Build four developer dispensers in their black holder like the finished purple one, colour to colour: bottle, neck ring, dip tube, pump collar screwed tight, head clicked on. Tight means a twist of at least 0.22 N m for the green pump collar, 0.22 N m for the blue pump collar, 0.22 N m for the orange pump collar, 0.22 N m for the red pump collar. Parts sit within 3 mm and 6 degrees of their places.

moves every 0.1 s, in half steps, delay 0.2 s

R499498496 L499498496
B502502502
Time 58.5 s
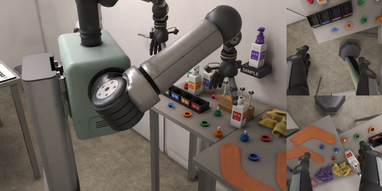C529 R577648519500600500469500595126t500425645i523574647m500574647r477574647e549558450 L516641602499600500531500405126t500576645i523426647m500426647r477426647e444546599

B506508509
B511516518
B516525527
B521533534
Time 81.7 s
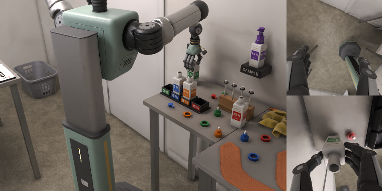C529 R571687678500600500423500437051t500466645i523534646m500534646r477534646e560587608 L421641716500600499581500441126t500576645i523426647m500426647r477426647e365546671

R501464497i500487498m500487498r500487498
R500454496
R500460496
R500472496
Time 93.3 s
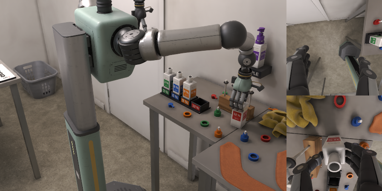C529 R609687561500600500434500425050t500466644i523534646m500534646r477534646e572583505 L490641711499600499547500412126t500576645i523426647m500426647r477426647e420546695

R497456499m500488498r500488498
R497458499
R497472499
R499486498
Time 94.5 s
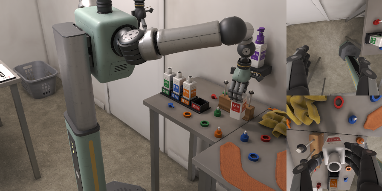C529 R607676563500600500433500426050t500466644i523533646m500533646r477533646e571579503 L490641711499600500547500412126t500576645i523426647m500426647r477426647e420546695

R432476567501508502500e503484542
R429486570501508502500e500472556
R427494571500508500500e499476565
R425500572500508500500e502492566
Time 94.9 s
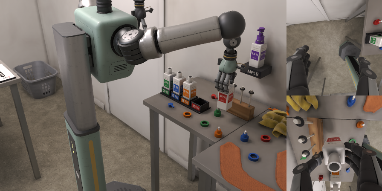C529 R593670578500600500429500430049t500466644i523533646m500533646r477533646e571576510 L490641711499600499547500412126t500576645i523426647m500426647r477426647e420546695

R430506568501508502500e502504566
R433512565501508502500
R439512558501506502500
R456510541500504500500
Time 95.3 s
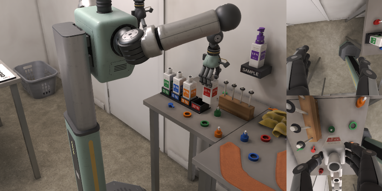C529 R578671594500600500425500434049t500466644i523533646m500533646r477533646e572573523 L490641711499600499547500412126t500576645i523426647m500426647r477426647e420546695

R474506523500504500500
R488502509
hold
hold
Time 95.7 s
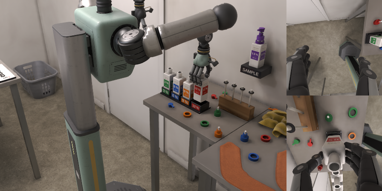C529 R569673603500600499422499437049t500466644i523533646m500533646r477533646e571575534 L490641712499600499547500412126t500576645i523426647m500426647r477426647e420546695

hold
R499508496
R500518496502500499500
R500524496
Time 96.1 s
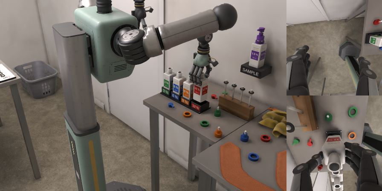C529 R569674603500600500422499437049t500466644i523533646m500533646r477533646e571575534 L490641711499600499547500412126t500576645i523426647m500426647r477426647e420546695

R500530496
R499536496
R499536496
R499528498
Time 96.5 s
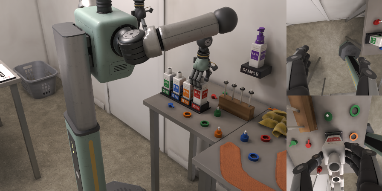C529 R570680602500600500422500437049t500466644i523533646m500533646r477533646e572578534 L490641711499600499547500412126t500576645i523426647m500426647r477426647e420546695

R499516498t500516497i500491499m500491499r500491499
R499506498t500506500i500497500m500497500r500497500
Rt500499500i500501500m500501500r500501500
R499500496
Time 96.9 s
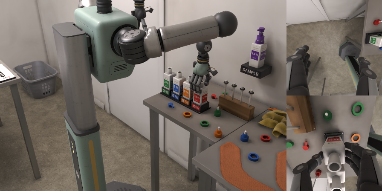C529 R570685603500600500422500437050t500466644i523534646m500534646r477534647e573582535 L490641712499600499547500412126t500576645i523426647m500426647r477426647e420546695

Ri500501500m500501500r500501500
Rt500500499i500501500m500501500r500501500
R499500496t500498500i500503500m500503500r500503500
Rt500493500i500507500m500507500r500506500
Rt500491500r500506500
Rt500494501
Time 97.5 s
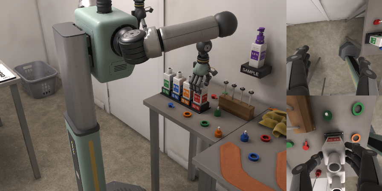C529 R570686602500600500422500437055t500464644i523536647m500536647r477536647e573582535 L490641712499600499547500412126t500576645i523426647m500426647r477426647e420546695

hold
hold
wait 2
R499484498
R500466496t500502500i500498500m500498500r500498500
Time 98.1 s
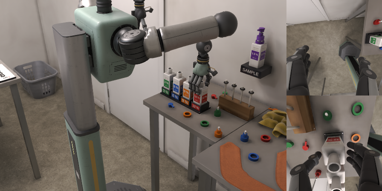C529 R570686602500600500422500437068t500456645i523542647m500542647r477541647e573582535 L490641712499600499547500412126t500576645i523426647m500426647r477426647e420546695

R504446481t500505500i500495500m500495500r500495500
R512436463e496458461
R524464433t500505500i500496500m500496500r500496500
R532504411t500505499i500497500m500497500r500497500
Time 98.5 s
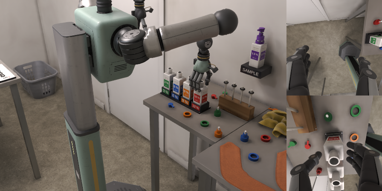C529 R570679601500600500422500437065t500457645i523540647m500540647r477540647e572579533 L490641712499600499547500412126t500576645i523426647m500426647r477426647e420546695

R538524399t500501500i500499500m500499500r500499500
R540528397t500505500i500497500m500497500r500497500
R537528400t500500501i500499500m500499500r500500499
R535528401t500499500r500501500e488514423
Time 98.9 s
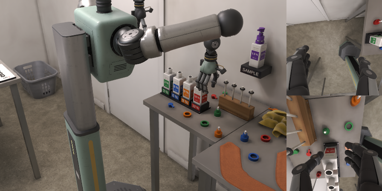C529 R577677584500600500422500437056t500462645i523536647m500536647r477536647e572577516 L490641711499600499547500412126t500576645i523426647m500426647r477426647e420546695

R537528400t500499500i500501500m500501500r500501500e483512423
R537526400
R537526400
R538528399
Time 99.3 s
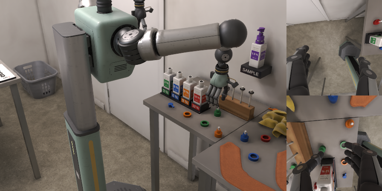C529 R585683562500600500422500437055t500463645i523535647m500535647r477536647e570581497 L490641711499600499547500412126t500576645i523426647m500426647r477426647e420546695

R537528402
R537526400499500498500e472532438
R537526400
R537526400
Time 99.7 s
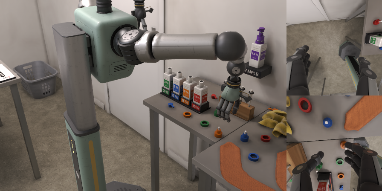C529 R593690541499600501422500437056t500463645i523536647m500536647r477536647e564586481 L490641711499600499547500412126t500576645i523426647m500426647r477426647e420546695

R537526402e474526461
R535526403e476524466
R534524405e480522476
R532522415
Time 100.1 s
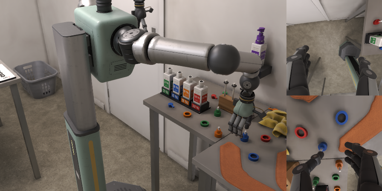C529 R602696519500600501423500437056t500463645i523536647m500536647r477536647e557592469 L490641711499600499547500412126t500576645i523426647m500426647r477426647e420546696

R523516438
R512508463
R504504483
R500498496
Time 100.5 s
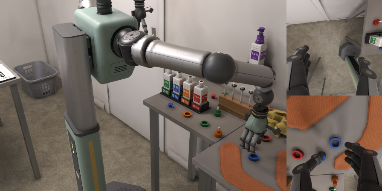C529 R608701501500600501422500437056t500463645i523536647m500536647r477536647e553596464 L490641711499600500547500412126t500576645i523426647m500426647r477426647e420547695

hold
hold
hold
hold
